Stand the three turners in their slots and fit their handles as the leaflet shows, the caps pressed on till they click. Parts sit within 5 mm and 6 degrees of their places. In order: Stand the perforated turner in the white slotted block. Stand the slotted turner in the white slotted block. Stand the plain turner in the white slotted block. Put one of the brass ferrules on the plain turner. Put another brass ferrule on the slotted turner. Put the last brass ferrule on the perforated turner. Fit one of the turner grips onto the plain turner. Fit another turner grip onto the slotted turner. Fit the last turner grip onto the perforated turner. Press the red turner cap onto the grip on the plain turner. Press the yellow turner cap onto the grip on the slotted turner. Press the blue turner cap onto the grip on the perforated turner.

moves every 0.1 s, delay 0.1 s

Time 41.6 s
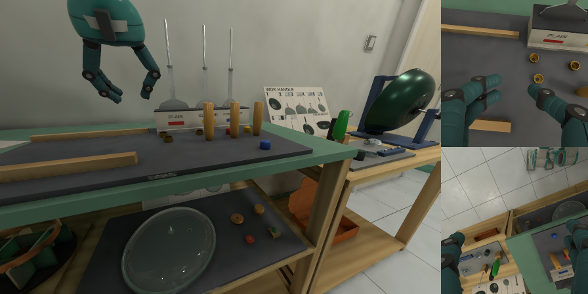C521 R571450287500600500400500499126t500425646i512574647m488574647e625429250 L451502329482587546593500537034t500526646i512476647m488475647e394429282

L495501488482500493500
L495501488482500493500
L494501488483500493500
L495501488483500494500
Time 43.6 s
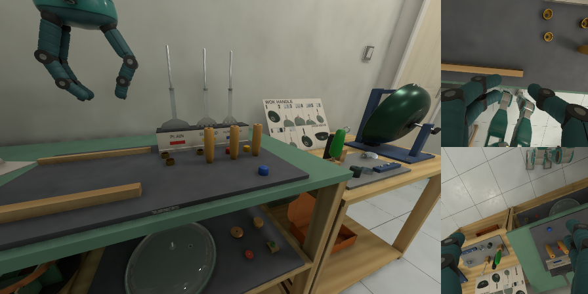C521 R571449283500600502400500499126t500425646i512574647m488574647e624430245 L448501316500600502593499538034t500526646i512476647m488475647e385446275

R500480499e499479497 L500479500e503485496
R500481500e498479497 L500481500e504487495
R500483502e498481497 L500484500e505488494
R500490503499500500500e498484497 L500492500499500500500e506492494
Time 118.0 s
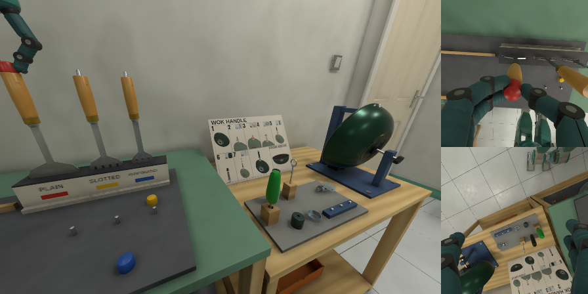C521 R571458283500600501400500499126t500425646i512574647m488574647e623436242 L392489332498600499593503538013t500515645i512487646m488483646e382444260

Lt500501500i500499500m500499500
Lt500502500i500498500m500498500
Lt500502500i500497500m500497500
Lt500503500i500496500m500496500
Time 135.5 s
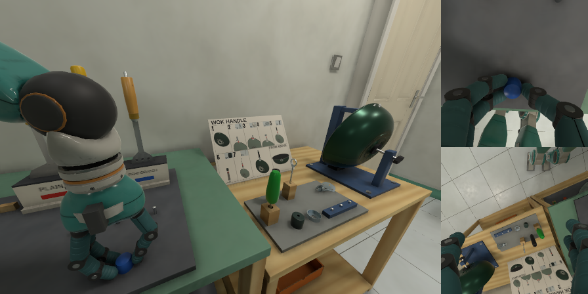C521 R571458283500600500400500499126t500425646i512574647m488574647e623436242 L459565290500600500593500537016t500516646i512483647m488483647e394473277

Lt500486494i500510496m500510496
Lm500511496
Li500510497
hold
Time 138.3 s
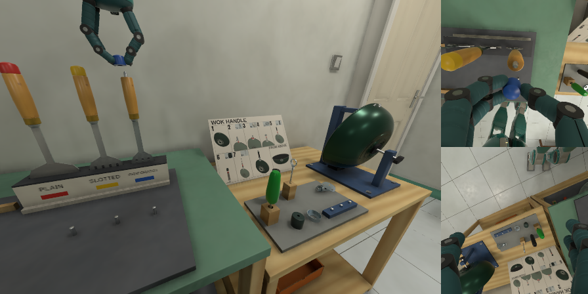C521 R571458283500600500400500499126t500425646i512574647m488574647e623436242 L441484345500600500593500537014t500515645i512484646m488484646e410441279

hold
hold
hold
L499501507
L497503514500500501500
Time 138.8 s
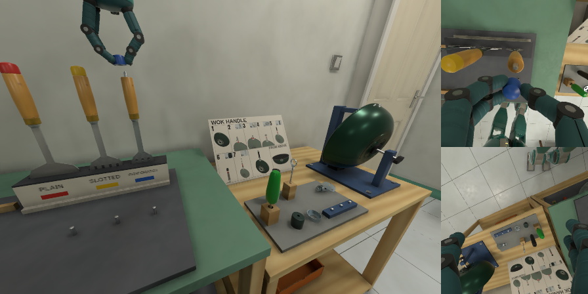C521 R571458283500600500400500499126t500425646i512574647m488574647e623436242 L441483345500600500593500537014t500515645i512484646m488484646e411441280

L498506514500500502500
L499508510
L499509505
L499508501
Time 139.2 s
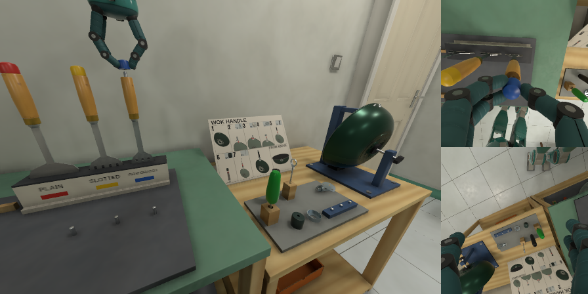C521 R571458283500600500400500499126t500425646i512574647m488574647e623436242 L440486350498600500593502537014t500515645i512484646m488484646e416443282

L499505500
hold
hold
hold
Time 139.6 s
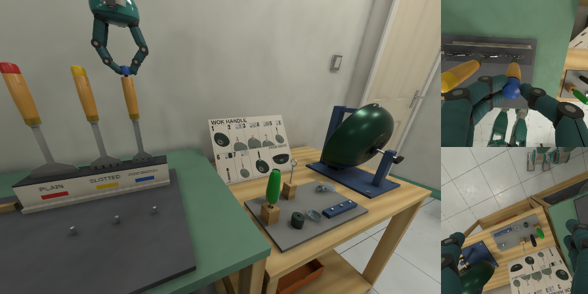C521 R571458283500600500400500499126t500425646i512574647m488574647e623436242 L440488351498600500593502537014t500515645i512484646m488484646e415444282

L501503500t500481491i500516494m500516494
L501506500t500473485i500522490m500522490
L500508500i500522490m500523490
L500508500
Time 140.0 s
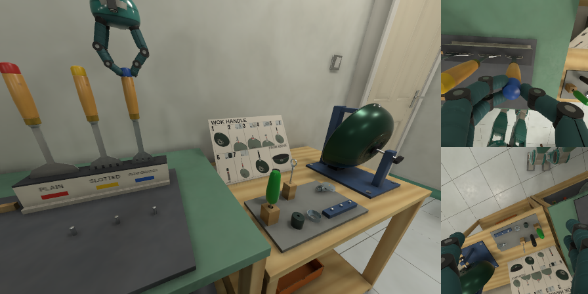C521 R571458283500600500400500499126t500425646i512574647m488574647e623436242 L440489351498600500593502537012t500514645i512485646m488484646e414444282

L500511500
L500513500
L500513501
L500513501
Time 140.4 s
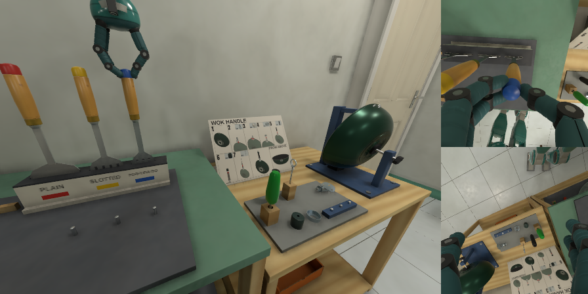C521 R571458283500600500400500499126t500425646i512574647m488574647e623436242 L440490351498600501593501537012t500513644i512485645m488484646e414445282

L500509501
L499504501
L499500501
L500497500
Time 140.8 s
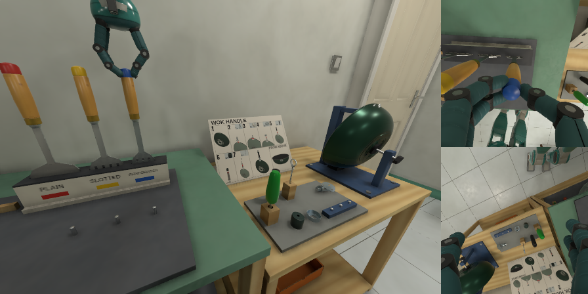C521 R571458283500600500400500499126t500425646i512574647m488574647e623436242 L440490351498600500593502537012t500513644i512485646m488484646e414444282

L500497500
hold
hold
hold
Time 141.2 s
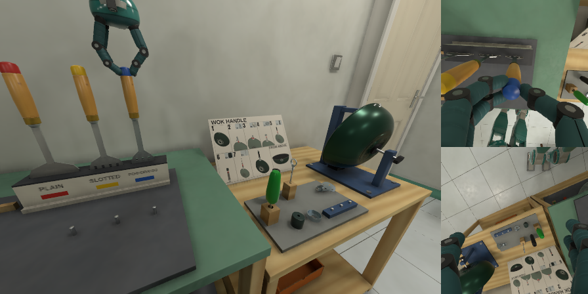C521 R571457282500600501400500499126t500425646i512574647m488574647e623436242 L440489351498600500593502537012t500513644i512484646m488484646e415444282

hold
L500501500
L500503500t500479490i500516494m500517494
Lt500493497i500506498m500506498
Lt500501500i500499500m500499500
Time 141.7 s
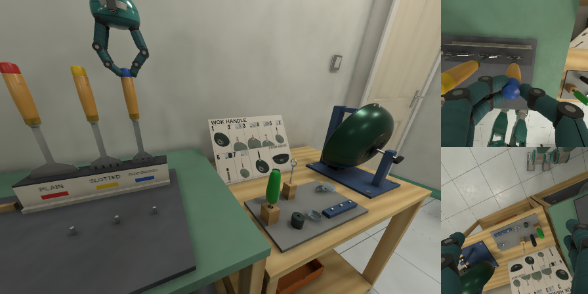C521 R571458283500600501400500499126t500425646i512574647m488574647e623436242 L440490351498600500593502537013t500514645i512484646m488484646e414444282

Lt500502500i500498500m500498500
Lt500502500i500497500m500497500
Lt500503500i500496500m500496500
Lt500510500i500491500m500491500
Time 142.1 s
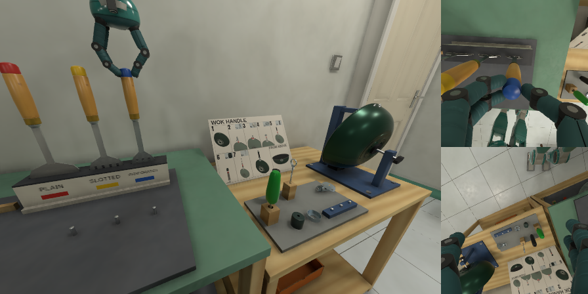C521 R571458283500600500400500499126t500425646i512574647m488574647e623436242 L440490351498600500593502537020t500517645i512481646m488481646e414444282

Lm500493500
Li500496500m500496500
hold
hold
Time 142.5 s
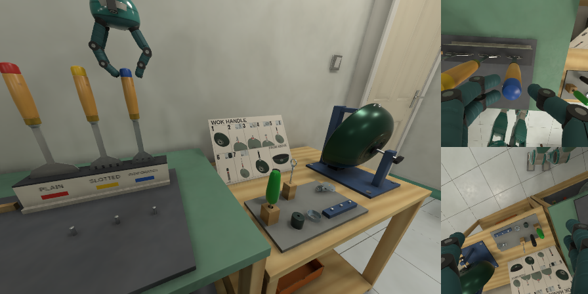C521 R571458283500600500400500499126t500425646i512574647m488574647e623436242 L440490351498600500593502537035t500526645i512474646m488474646e414445282

hold
L503498493
L506495486
L509490476
L512488469
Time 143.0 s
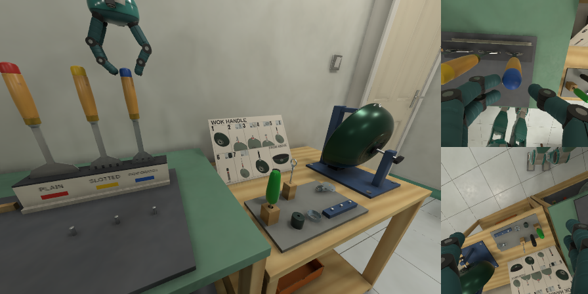C521 R571458283500600500400500499126t500425646i512574647m488574647e623436242 L442488345498600500593502537035t500526645i512474646m488474646e409442279

L514486464e481485485
L515486462
L514487463
L513487466
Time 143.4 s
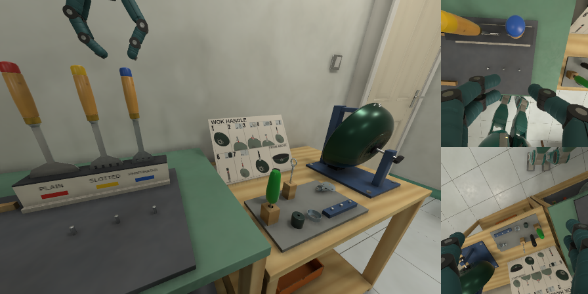C521 R571457283500600500400500499126t500425646i512574647m488574647e623436242 L448482331498600501593502537035t500526645i512474646m488474646e403437274

L511490473
L507494482
L504497491
hold
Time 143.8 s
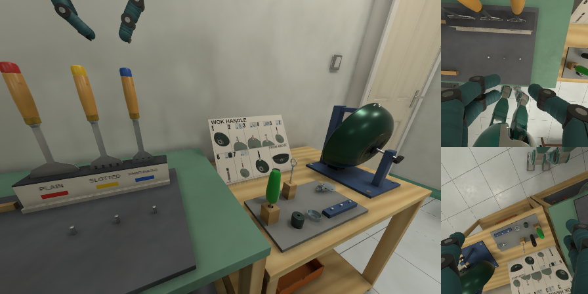C521 R571457283500600500400500499126t500425646i512574647m488574647e623436242 L452478320498600501593502537035t500526645i512474646m488474646e400434270

hold
hold
hold
hold
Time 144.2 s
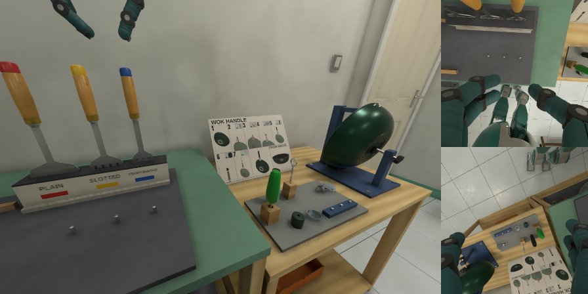C521 R571457283500600500400500499126t500425646i512574647m488574647e623436242 L452478320498600500593502537035t500526645i512474646m488474646e400434270

hold
hold
hold
hold
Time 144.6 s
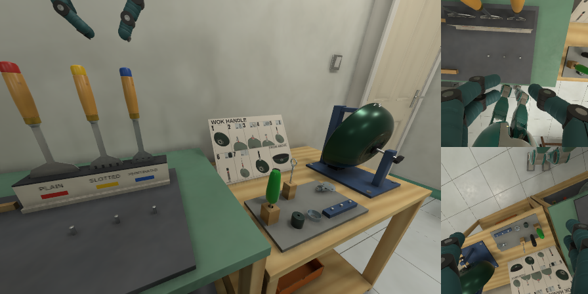C521 R571457283500600500400500499126t500425646i512574647m488574647e623436242 L452478320498600500593502537035t500526645i512474646m488474646e400434270

hold
hold
hold
hold
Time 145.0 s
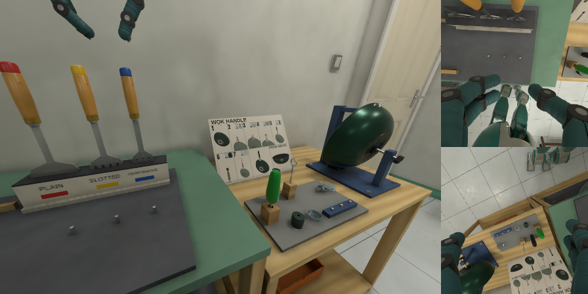C521 R571457283500600500400500499126t500425646i512574647m488574647e623436242 L452478320498600500593502537035t500526645i512474646m488474646e400434270

done
